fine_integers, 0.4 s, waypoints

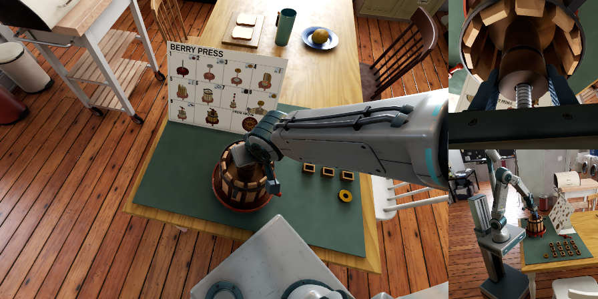R 181 375 230, 10 28 -95, -95 32 0, 54. Base. Head 52 61. Camera -36 203 763, 30 38 -87, 79 -61 0
18076,37524,22996,-16770,23404,2532,5363,0,0,0,9113,10621

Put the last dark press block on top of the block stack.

17953,37366,21796,-16763,23376,2630,4390,14,1,1,9109,10620
